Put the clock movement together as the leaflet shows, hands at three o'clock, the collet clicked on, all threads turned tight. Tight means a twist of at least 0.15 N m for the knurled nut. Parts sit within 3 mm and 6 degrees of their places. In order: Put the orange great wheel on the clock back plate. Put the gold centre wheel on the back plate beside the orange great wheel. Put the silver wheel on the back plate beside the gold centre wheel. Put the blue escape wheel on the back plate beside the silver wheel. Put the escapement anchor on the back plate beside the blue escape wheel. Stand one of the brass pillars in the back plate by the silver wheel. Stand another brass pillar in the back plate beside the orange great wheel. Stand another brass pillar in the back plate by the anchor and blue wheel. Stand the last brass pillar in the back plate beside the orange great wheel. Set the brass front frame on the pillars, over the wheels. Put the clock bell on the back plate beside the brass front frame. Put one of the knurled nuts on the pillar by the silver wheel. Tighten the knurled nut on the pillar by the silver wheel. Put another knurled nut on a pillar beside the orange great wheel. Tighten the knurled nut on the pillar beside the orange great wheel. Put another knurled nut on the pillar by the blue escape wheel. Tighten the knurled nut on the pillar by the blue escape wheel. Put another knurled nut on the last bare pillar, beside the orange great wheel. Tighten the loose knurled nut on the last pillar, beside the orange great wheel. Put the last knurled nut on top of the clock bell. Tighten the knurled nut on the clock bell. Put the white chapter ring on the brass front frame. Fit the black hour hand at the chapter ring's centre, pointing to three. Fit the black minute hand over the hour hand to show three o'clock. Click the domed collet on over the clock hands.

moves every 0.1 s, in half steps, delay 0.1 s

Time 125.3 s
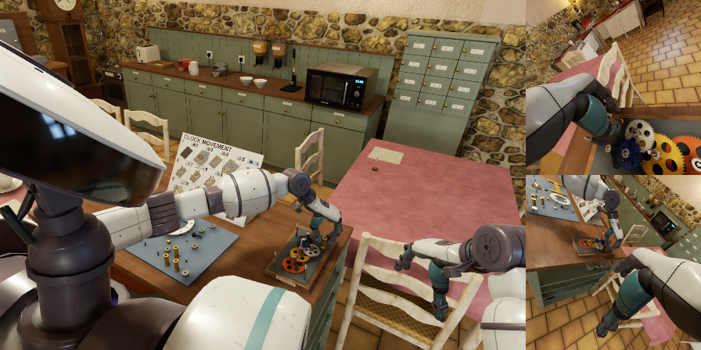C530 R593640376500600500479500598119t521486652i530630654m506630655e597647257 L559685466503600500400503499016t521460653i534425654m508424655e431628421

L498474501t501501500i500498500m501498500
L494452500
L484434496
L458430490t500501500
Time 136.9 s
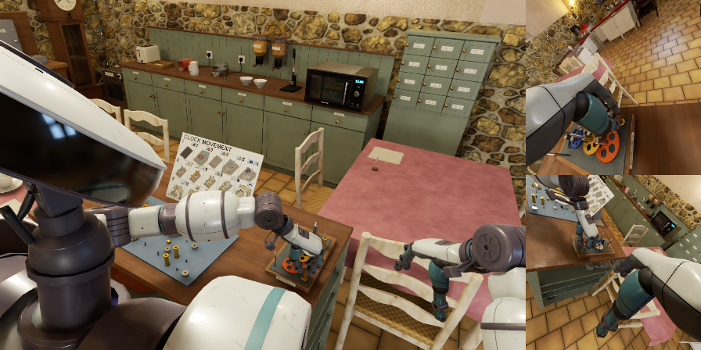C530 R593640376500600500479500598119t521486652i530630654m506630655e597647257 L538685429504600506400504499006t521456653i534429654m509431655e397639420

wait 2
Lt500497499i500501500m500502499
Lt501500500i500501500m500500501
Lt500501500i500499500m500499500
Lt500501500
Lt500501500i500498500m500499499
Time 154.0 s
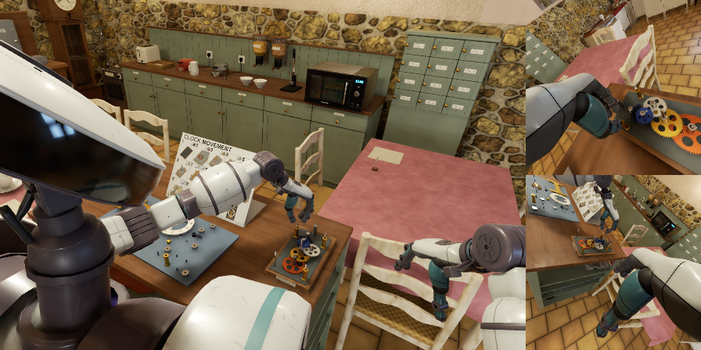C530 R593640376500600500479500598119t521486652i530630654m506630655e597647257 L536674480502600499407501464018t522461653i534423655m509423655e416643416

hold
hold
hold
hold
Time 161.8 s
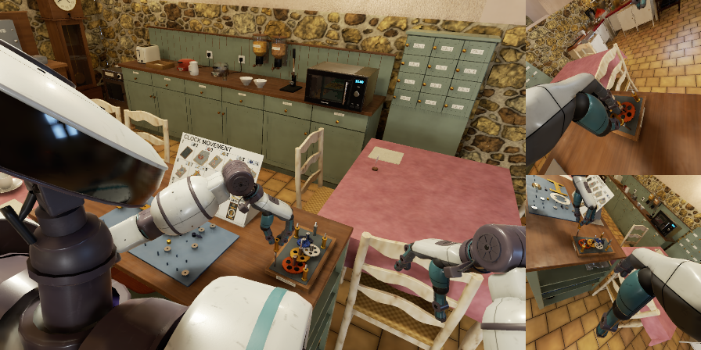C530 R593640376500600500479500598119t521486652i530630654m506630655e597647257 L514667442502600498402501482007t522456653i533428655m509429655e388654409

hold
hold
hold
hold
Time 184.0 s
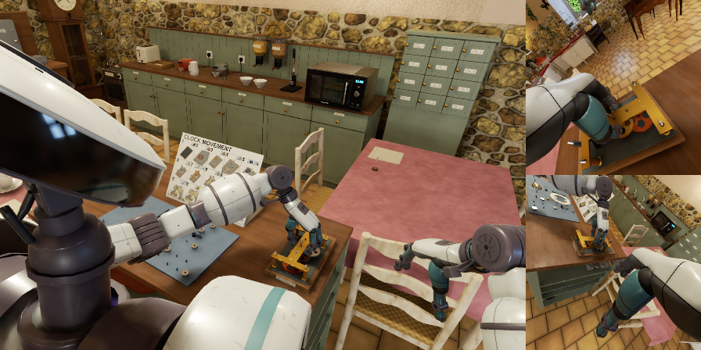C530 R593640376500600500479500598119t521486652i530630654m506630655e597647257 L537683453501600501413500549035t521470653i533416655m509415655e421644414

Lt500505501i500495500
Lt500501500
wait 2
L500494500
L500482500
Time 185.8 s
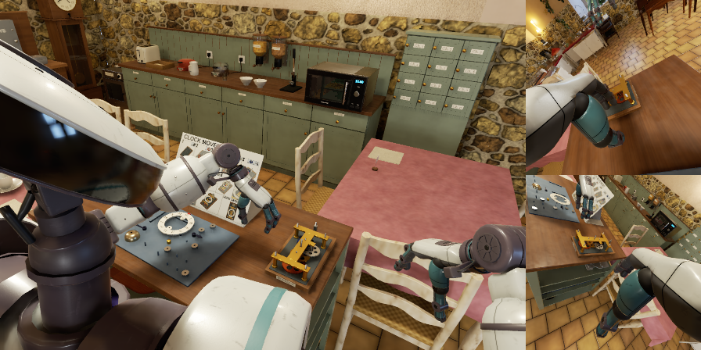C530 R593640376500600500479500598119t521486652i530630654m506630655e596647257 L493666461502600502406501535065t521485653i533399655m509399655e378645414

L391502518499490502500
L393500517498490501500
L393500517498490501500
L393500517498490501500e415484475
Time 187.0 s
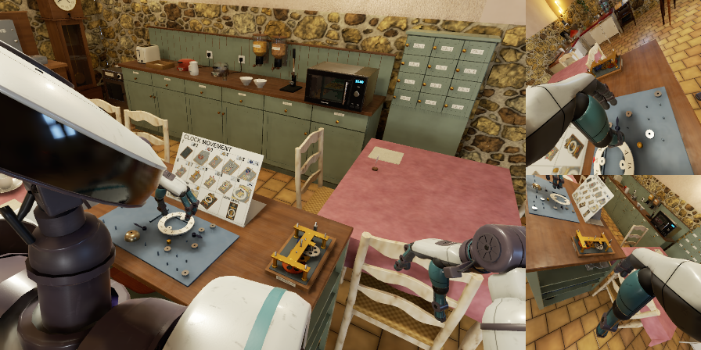C530 R593640376500600500479500598119t521486652i530630654m506630655e596647257 L423666472501600501401501513065t521485653i533399655m509399655e328636394

L395532517498490501500
L401548517498490501500
L405558516501490502500
L407560516501492502500
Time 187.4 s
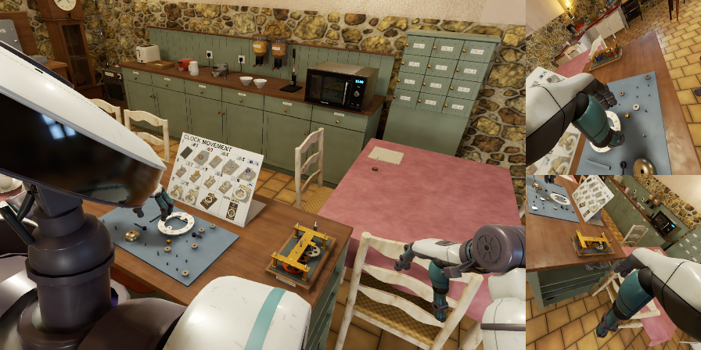C530 R593640376500600500479500598119t521486652i530630654m506630655e596647257 L404672476501600500400501506065t521485653i533399655m509399655e320634388

L413560514501492502500
L424562511500492500500
L444554508e487498483
L472538503501498502500
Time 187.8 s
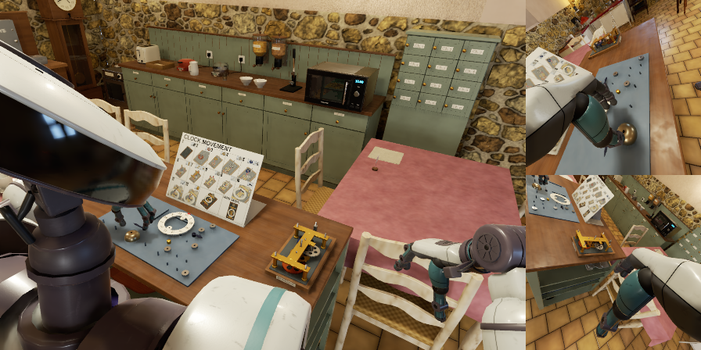C530 R593640376500600500479500598119t521486652i530630654m506630655e596647257 L384687479501600500400501499065t521485653i533399655m509399655e314634380

L492518502
hold
hold
hold
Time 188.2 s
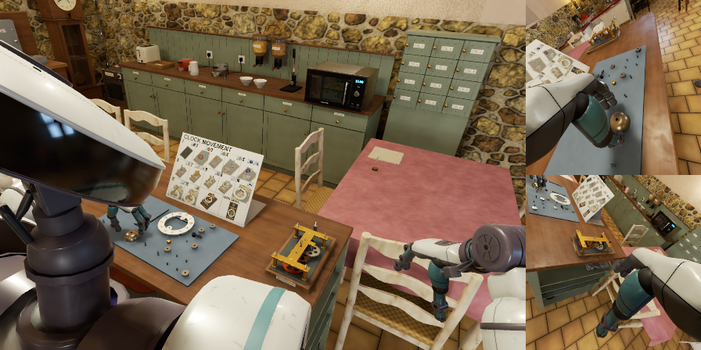C530 R593640376500600500479500598119t521486652i530630654m506630655e596647257 L382690479501600500400501499066t521485653i533399655m509399655e314634380

hold
hold
L502508501
L502516501
L502524501
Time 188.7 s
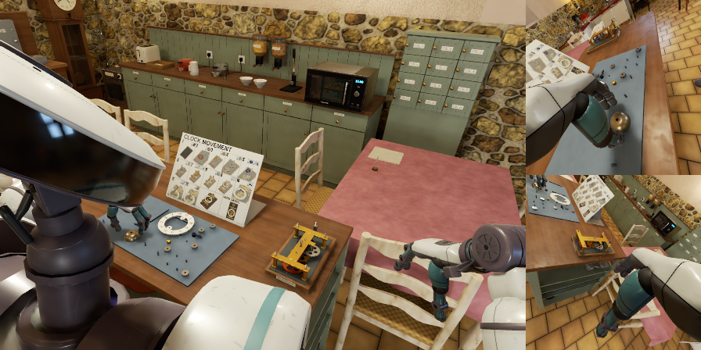C530 R593640376500600500479500598119t521486652i530630654m506630655e596647257 L382691479500600501400500499066t521485653i533399655m509399655e315635380

L501526502
L500524500499500498500
L500520500
hold
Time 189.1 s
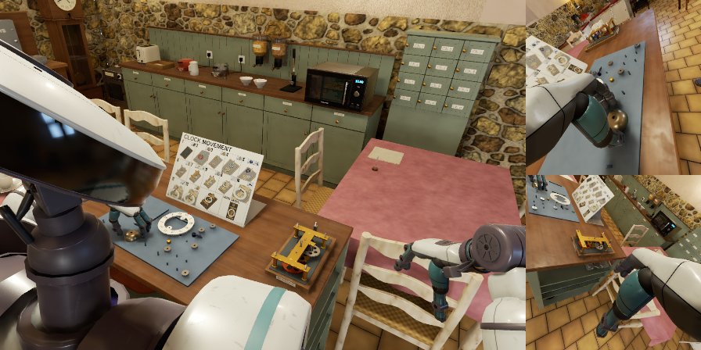C530 R593640376500600500479500598119t521486652i530630654m506630655e596647257 L382696480501600500400501499066t521485653i533399655m509399655e316637380

hold
hold
Lt500494500i500503500m500504500
Lt500493500i500505500m500505500
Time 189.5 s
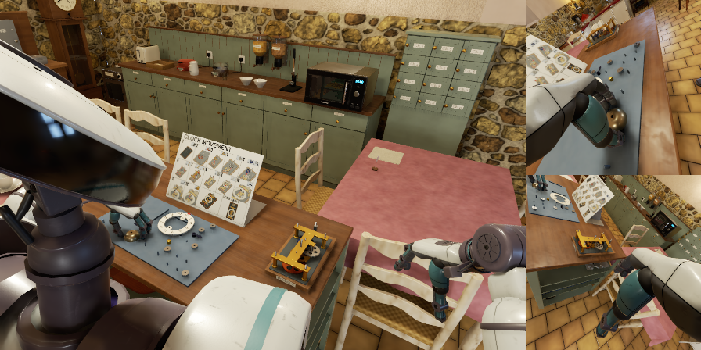C530 R593640376500600500479500598119t521486652i530630654m506630655e596647257 L382697480501600500400501499065t521484653i533400655m509399655e316637380

Lm500505500
Lt500496500i500505500m500506500
Lt500496500i500506500m500506500
Li500506500m500506500
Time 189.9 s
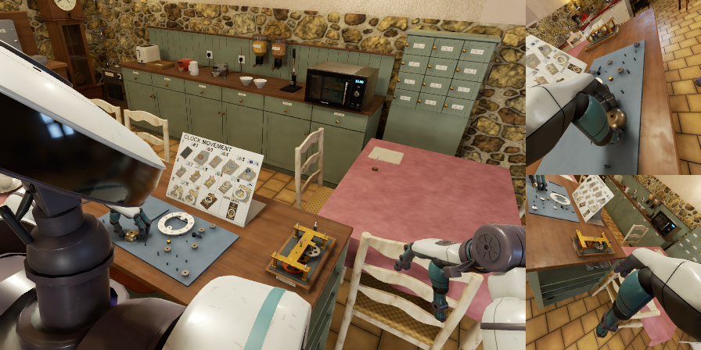C530 R593640376500600500479500598119t521486652i530630654m506630655e596647257 L382697480501600500400501499052t521479653i533406655m509407655e316637380

L500502500t500501500i500506500m500506500
Lt500498499i500502499m500502499
Lt501492499i500504499m500503499
Lt501484498i500505499m500505498
L500498500t502483498i499506499m499506498
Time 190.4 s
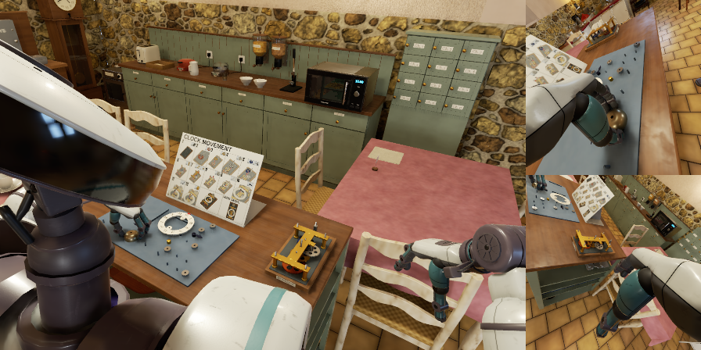C530 R593640376500600500479500598119t521486652i530630654m506630655e596647257 L382697480501600500400501499049t521479653i534410655m509409655e316637380

L500492500t501483498i499508499m499508498
L506478500
L515456500
L533440502m500508498
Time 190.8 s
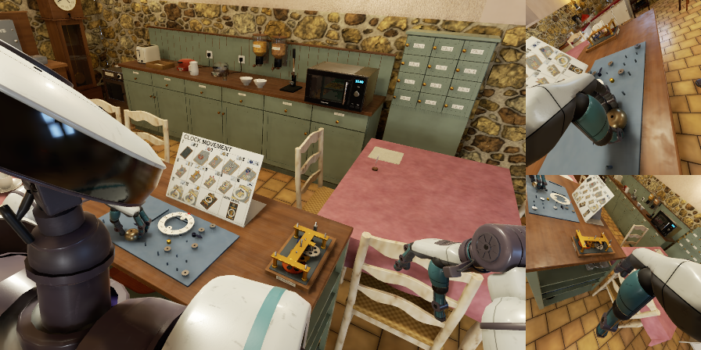C530 R593640376500600500479500598119t521486652i530630654m506630655e596647257 L383694479501600500400501499047t521478653i534410655m509410654e316637380

L558432501500502500500
L579432502
L588434504500502500500
L592442503500504500500
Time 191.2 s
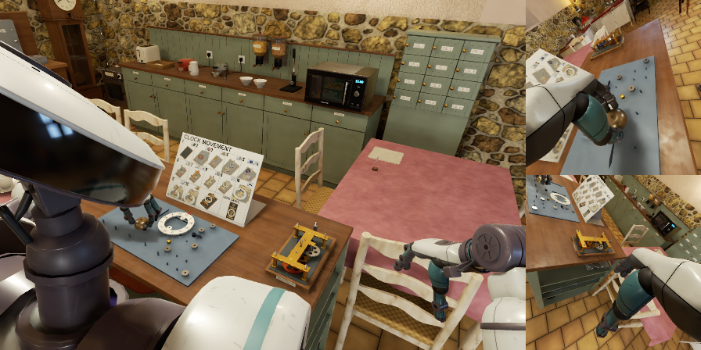C530 R593640376500600500479500598119t521486652i530630654m506630655e597647257 L398678480501600500400501500047t521478653i534410655m509410654e320635387

L596454502
L600470503499504498500
L604486502
L606496503500502500500e560516540
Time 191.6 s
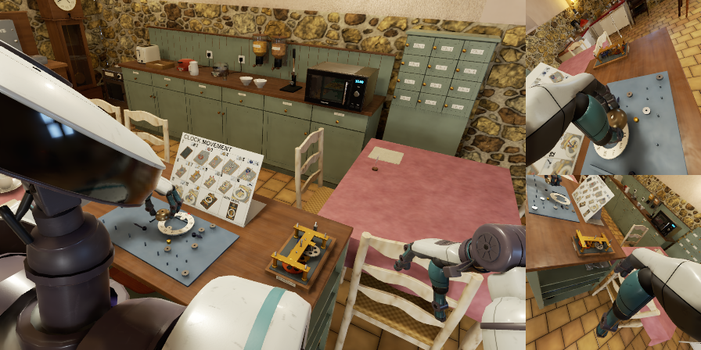C530 R593640376500600500479500598119t521486652i530630654m506630655e597646257 L420671480501600500400501503047t521478653i534410655m509410654e332638395

L606500503500502500500e562514540
L606500503500504500500
L606500503
L606500503501502498500
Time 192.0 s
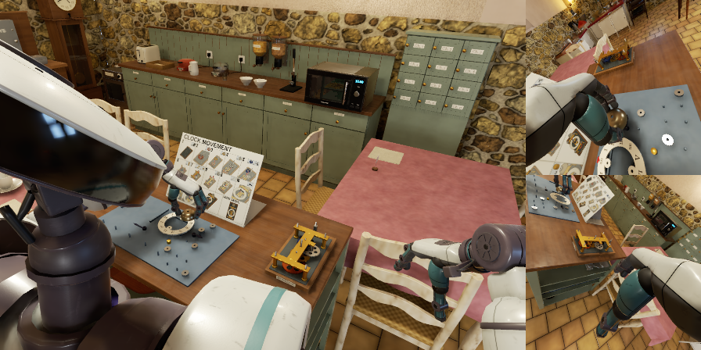C530 R593640376500600500479500598119t521486652i530630654m506630655e597647257 L442672481500600499400500505047t521478653i534410655m509410654e346641404

L606498502501504498500
L606498502
L606498503502502499500
L606500503502502499500
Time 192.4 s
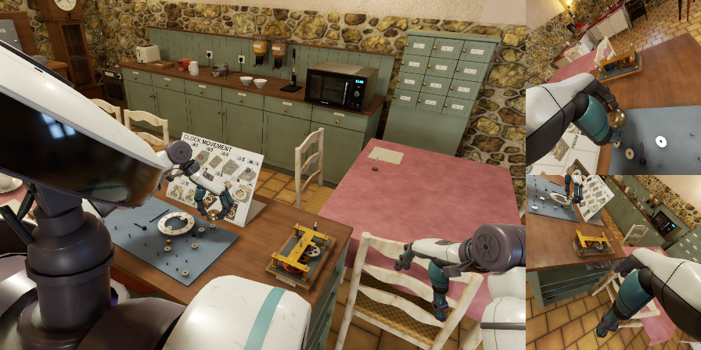C530 R593640376500600500479500598119t521486652i530630654m506630655e597647257 L465671482501600500400501507047t521478653i534410655m509410654e363643411

L606500503502504499500
L606500503
L606498502500504500500
L604498502
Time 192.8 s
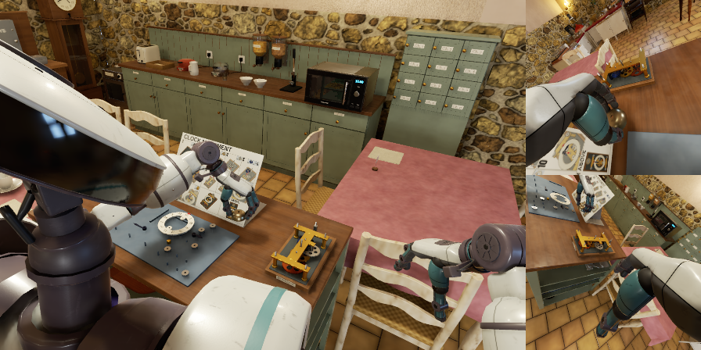C530 R593640376500600500479500598119t521486652i530630654m506630655e597647257 L488672482501600499400501510047t521478653i534410655m509410654e382643416

L606498502502502499500
L606500502502502499500e585482517
L606500502501504498500
L604498504
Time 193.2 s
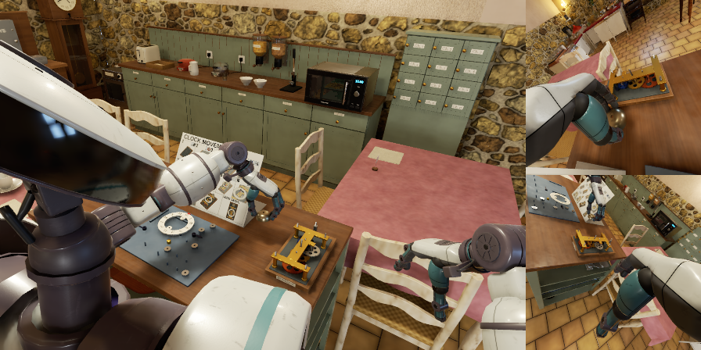C530 R593640376500600500479500598119t521486652i530630654m506630655e597647257 L511671483501600499401501512047t521478653i534410655m509410654e401639420

L606502502502502499500
L606498503502502499500
L606498503502504499500
L604498502
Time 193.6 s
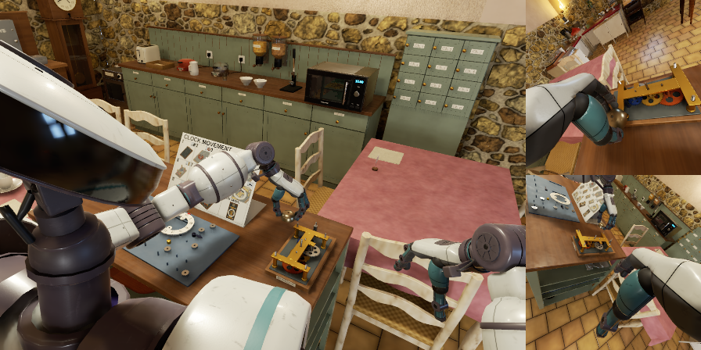C530 R593640376500600500479500598119t521486652i530630654m506630655e597647257 L533672483501600499401501514047t521478653i534410655m509410654e423633420

L604500502502502499500
L590502504
L566506501504502499500e568458493
L540520502e536472497
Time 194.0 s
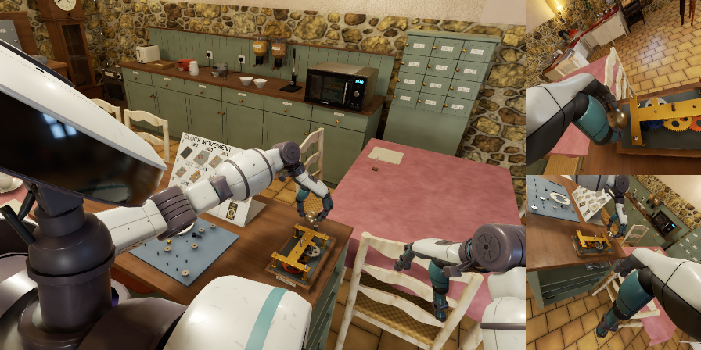C530 R594640376500600500479500598119t521486652i530630654m506630655e597646257 L552672483501600499401501516047t521478653i534410655m509410654e444623418

L515536502e513488501
L499544502e500502500
L495532503e494504502
L499516502e497500503
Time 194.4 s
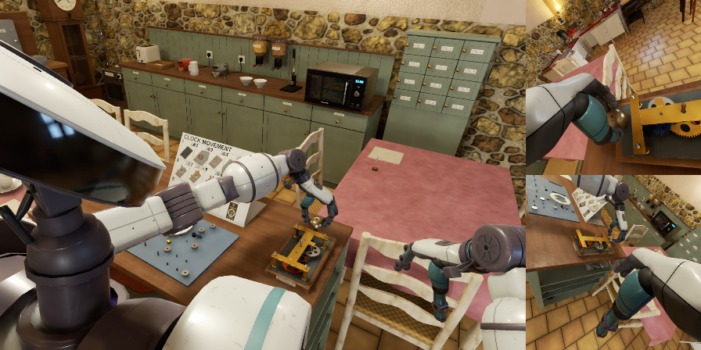C530 R593640376500600500479500598119t521486652i530630654m506630655e596647257 L554679484501600500401501516047t521478653i534410655m509410654e445621418

Le499502502
hold
hold
hold
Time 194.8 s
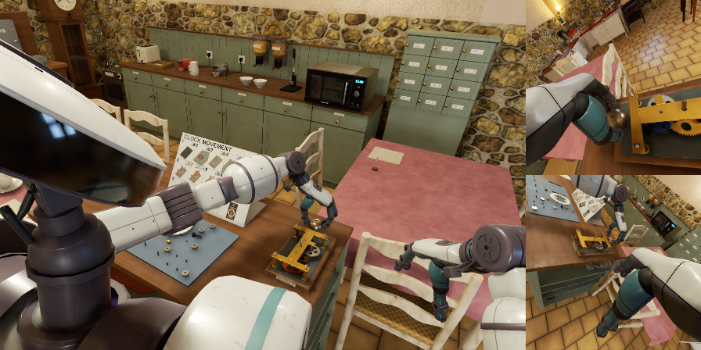C530 R593640376500600500479500598119t521486652i530630654m506630655e597647257 L554680484501600500401501516047t521478653i534410655m509410654e445621418

hold
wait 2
L500500500499500502500
L502500499497500505500e515480502
L502502499e513480503
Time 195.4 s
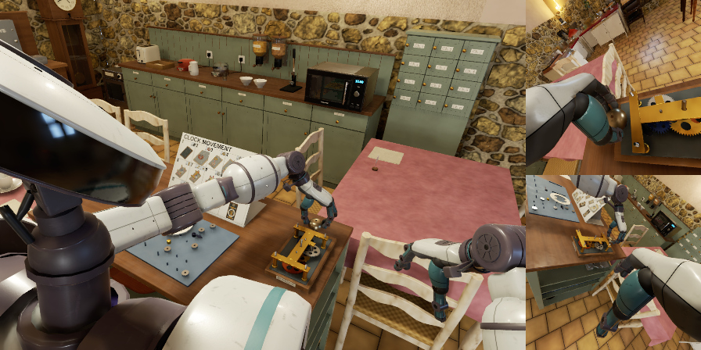C530 R593640376500600500479500598119t521486652i530630654m506630655e597647257 L554681484500600500401500516047t521478653i534410655m509410654e447620418

L501506502499500502500e507488502
L500510500e504494501
L500512500e501496502
L501512502e500496500
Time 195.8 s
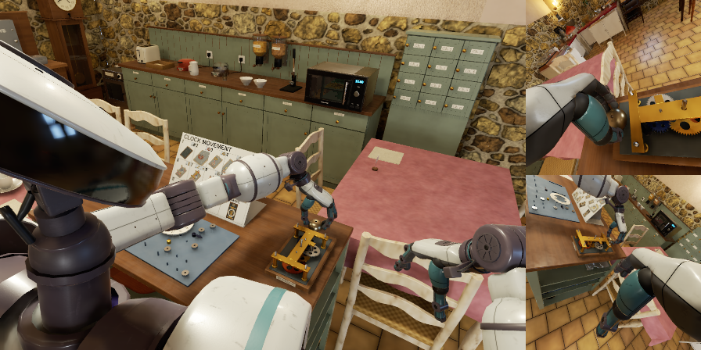C530 R593641376500600500479500598119t521486652i530630654m506630655e597647257 L554683484498600498401499516047t521478653i534410655m509410654e448618418

L498518501e504498499
L499518498e504500499
L502510499e502496499
hold
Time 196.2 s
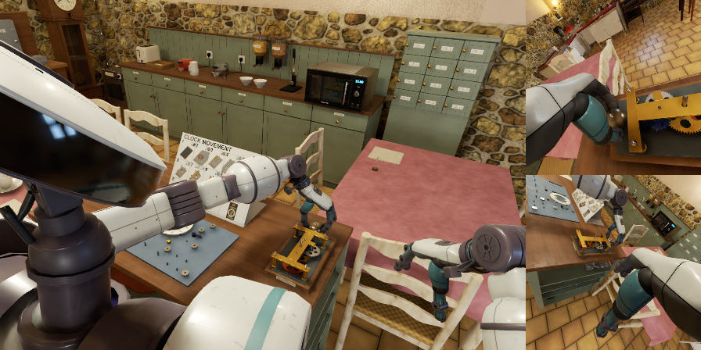C530 R593640376500600500479500598119t521486652i530630654m506630655e597647257 L554685484498600499401499516047t521478653i534410655m509410655e448617418

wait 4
Lt500492499i499504499m500504499
Lt500499500i500501500m500501500
Lt500501500i500499500m500499500
hold
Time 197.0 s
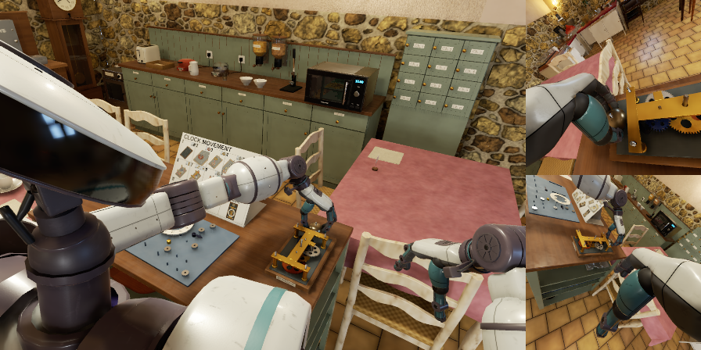C530 R593640376500600500479500598119t521486652i530630654m506630655e597647257 L555686484499600499401499516049t521479653i534410655m509409655e448617418

Lt500501500i500499500m500499500
Li500499500m500499500
Lt500505500i500494500m500495500
Li500492500m500493500
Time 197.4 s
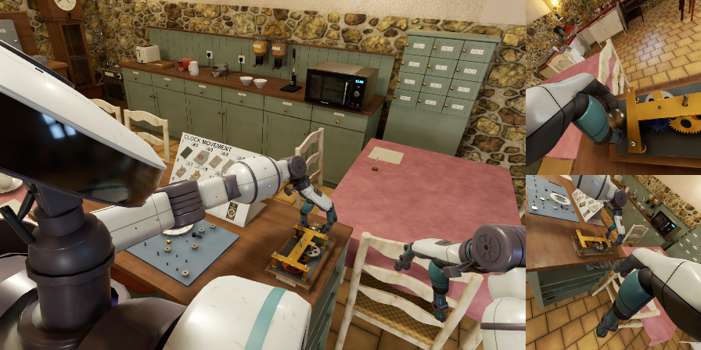C530 R593640376500600500479500598119t521486652i530630654m506630655e597647257 L554686484498600499401499516054t521481653i534407655m509406655e448617418

Lt501503500i500494500m500495500
L500500500t501500500i500498500
L500494500
L500484500t500499500
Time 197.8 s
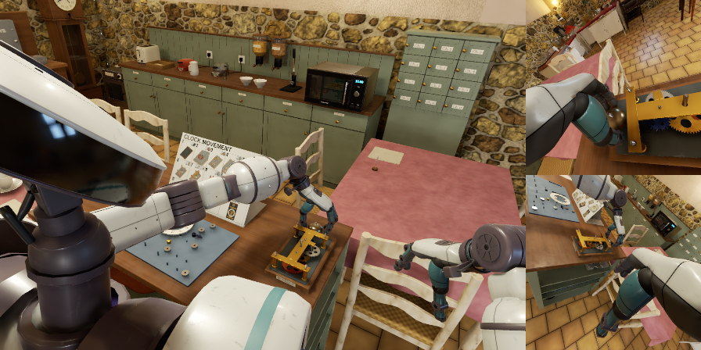C530 R593640376500600500479500598119t521486652i530630654m506630655e597647257 L554686484498600499401499516062t521483653i534401655m509401655e448617418

L500466500t500499500e485478514
L500446500e478468520
L499440502e482470517
L499458498e490482509
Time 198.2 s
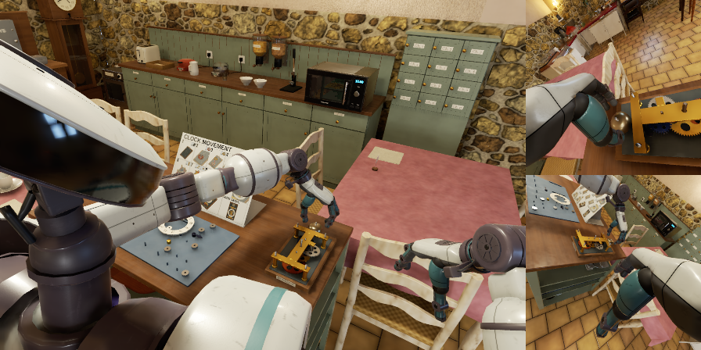C530 R593640376500600500479500598119t521486652i530630654m506630655e597647257 L554676484498600499401499516061t521483653i534402655m509401655e445612422

L500478500
L501490502
hold
hold
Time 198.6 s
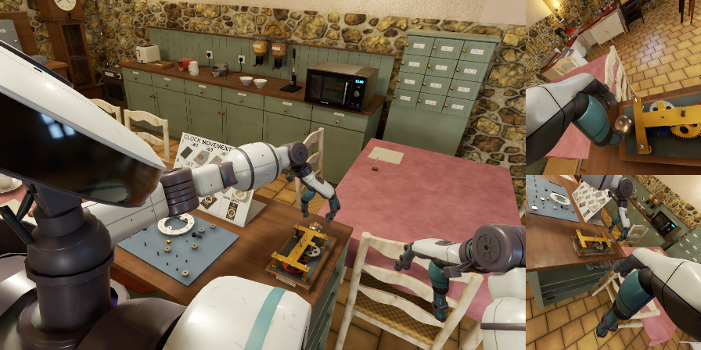C530 R593640376500600500479500598119t521486652i530630654m506630655e597647257 L555673484498600499401499516061t521483653i534402655m509401655e444611422

hold
hold
Le502518493
Le507528488
Le509528487
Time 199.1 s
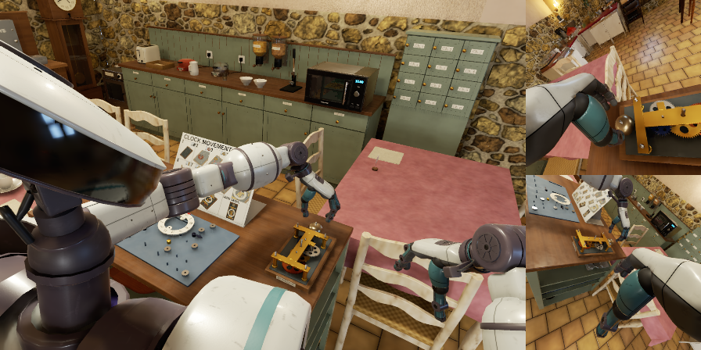C530 R593640376500600500479500598119t521486652i530630654m506630655e597647257 L554673484499600498401499516061t521483653i534402655m509401655e445614421

Le511522487
Le513522486
Le513522486
hold
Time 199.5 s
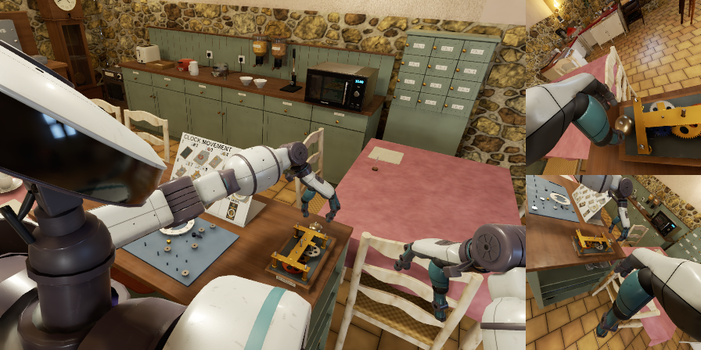C530 R593640376500600500479500598119t521486652i530630654m506630655e597647257 L554673484499600498401499516061t521482653i534402655m509401655e447618418

Le506508492
hold
hold
L500500500
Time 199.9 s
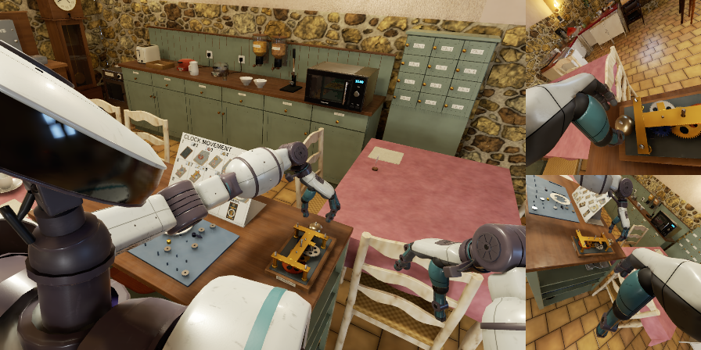C530 R593640376500600500479500598119t521486652i530630654m506630655e597647257 L554673484499600498401499516061t521482653i534402655m509401655e448619417

hold
L498496501t500497500i500503500m500503500
L496486501t500494500i500507500m500507500
L484482502t500491500i500510500m500510500e471496514
L460486504499498498500t500489500i500511500m500511500e440508522
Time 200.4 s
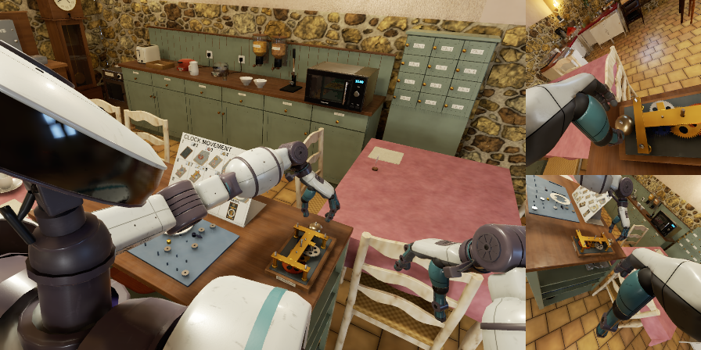C530 R593640376500600500479500598119t521486652i530630654m506630655e597647257 L554671484499600499401499516052t522479653i534406655m509406655e446619419

L430496508499496498500t500490500i500506500m500506500
L407502510499496498500t500497500i500505500m500505500
L398502512499494498500t500497500
L396500513t500497499i500504499m500504499
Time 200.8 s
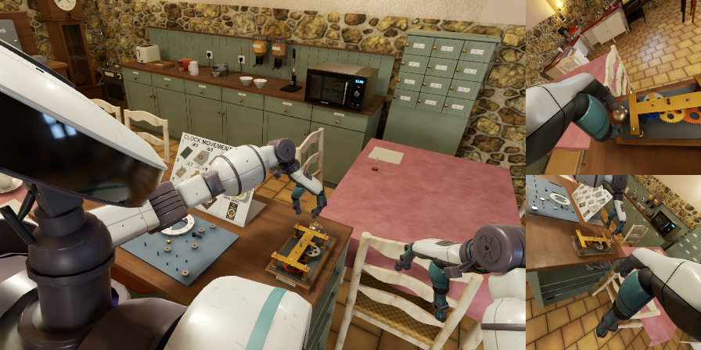C530 R593640376500600500479500598119t521486652i530630654m506630655e596647257 L539670486500600500401500513034t522470653i534415655m509415655e425627423

L398500512498496499500t500498500i500501500m500501500
L398500512498494499500
L395504511498494499500i500499500m500499500
L394500513499496498500
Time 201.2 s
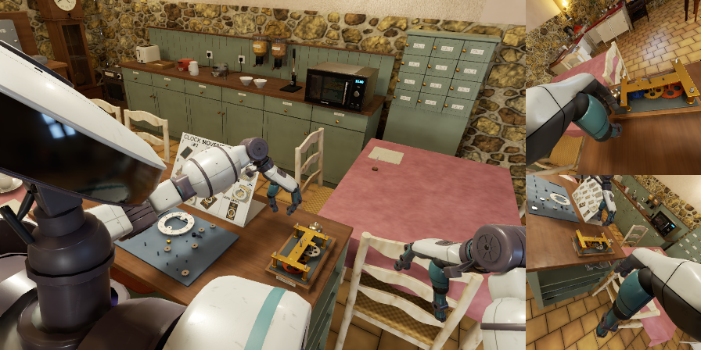C530 R593640376500600500479500598119t521486652i530630654m506630655e596647257 L517670488501600500400501509031t522468653i534417655m509417655e405633423

L396500513500496500500
L396500513498494501500
L398500512498494499500
L398502512499496498500
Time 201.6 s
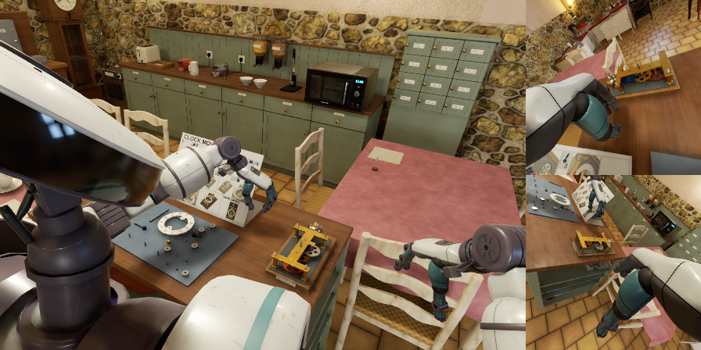C530 R593640376500600500479500598119t521486652i530630654m506630655e596647257 L494670491502600500400502505031t522468654i534416655m509416654e386636420

L398504512500496500500
L396510513498494501500
L400520512
L404538511499496498500
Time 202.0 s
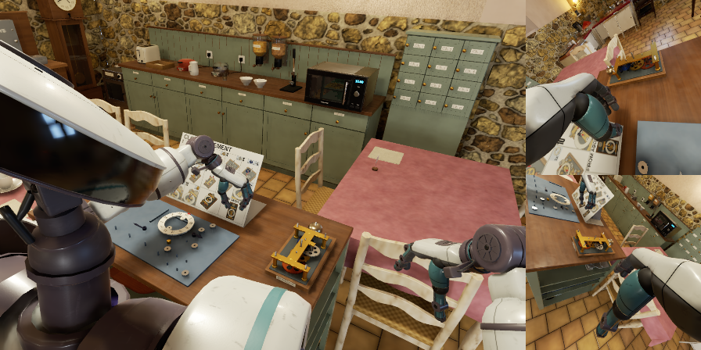C530 R593640376500600500479500598119t521486652i530630654m506630655e596647257 L472671494503600500400503501031t522468654i534416655m509416654e370638416

L416552509499496498500
L436562506500496500500
L462564504e477514483
L482564503
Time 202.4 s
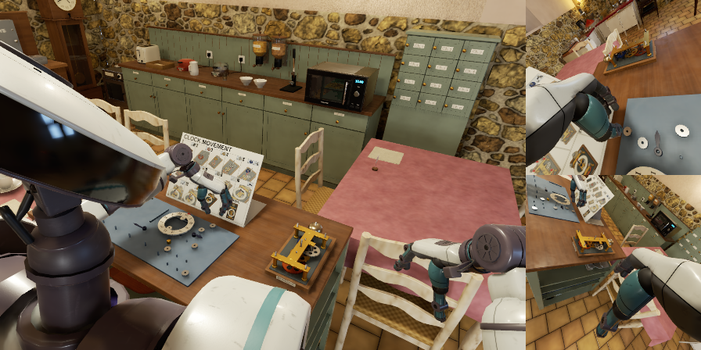C530 R593640376500600500479500598119t521486652i530630654m506630655e596647257 L456682495504600500400504499031t522468654i534416655m509416654e361642411

L496554501
L502536499
L500520500
hold
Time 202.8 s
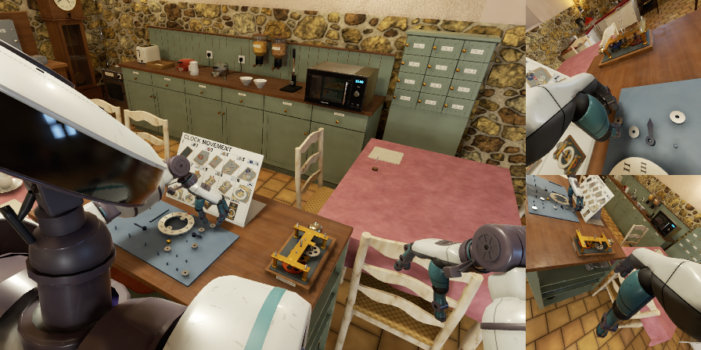C530 R593640376500600500479500598119t521486652i530630654m506630655e597647257 L455692496504600500400504499031t522468654i534416655m509416654e362645409

hold
hold
hold
hold
L500508500
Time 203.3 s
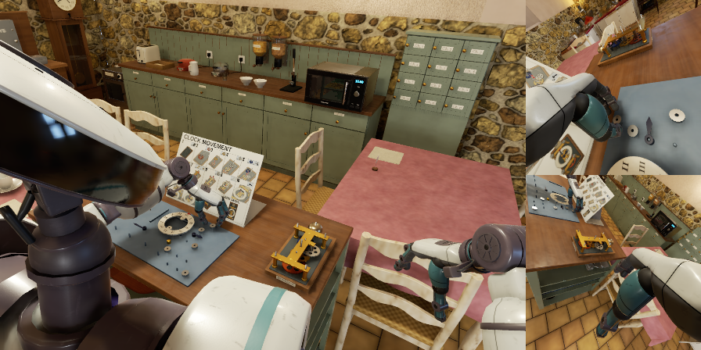C530 R593640376500600500479500598119t521486652i530630654m506630655e597647257 L455693496504600500400504499031t522468654i534416655m509416654e362645409

L500516500
L500520500
L500518500
L500512500
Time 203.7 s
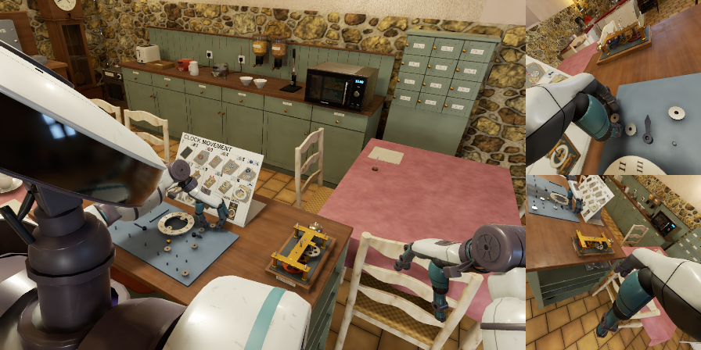C530 R593640376500600500479500598119t521486652i530630654m506630655e597647257 L455696496504600500400504499031t522468654i534416655m509416654e363646409

hold
Lt500497500i500502500m500501500
Lt500494500i500505500m500505500
hold
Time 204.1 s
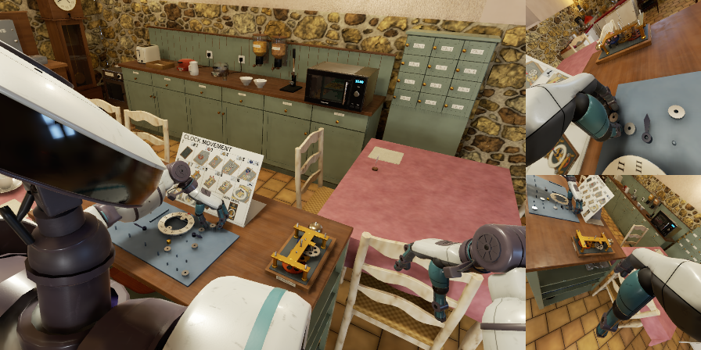C530 R593640376500600500479500598119t521486652i530630654m506630655e597647257 L455697496503600500400503499028t522466654i534418655m509418654e363646408

Lt500494500i500505500m500505500
Lt500494500i500505500m500505500
Lt500494499i500505500m500505500
Lt500493499i500505500m500505500
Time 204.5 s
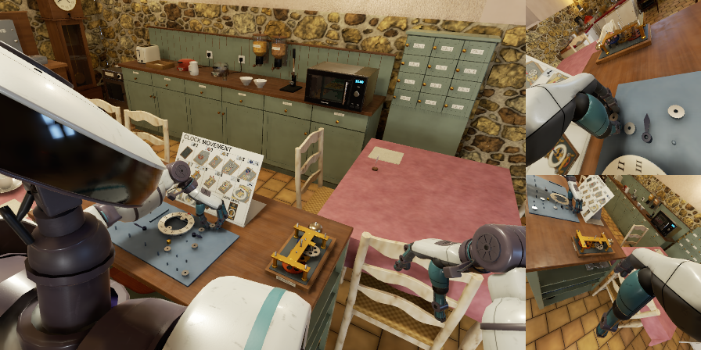C530 R593640376500600500479500598119t521486652i530630654m506630655e597647257 L455697496503600500400503499017t521462654i534424655m509424655e363646409

Lt500496499i500501500m500501500
Lt500492498i499503499m500502499
Lt501487497i499505498m500504498
L500502500t501486496m500505497
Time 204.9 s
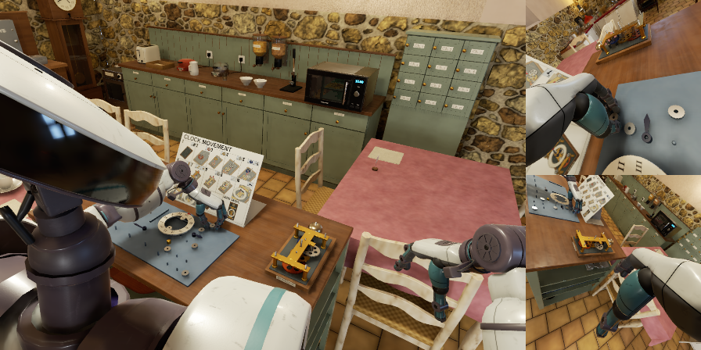C530 R593640376500600500479500598119t521486652i530630654m506630655e597647257 L455697496503600500400503499015t521460654i534425655m509425655e363646408

L500496500t501486496i499507498m500506498
L502488499
L510466497500496500500
L523446494500494500500
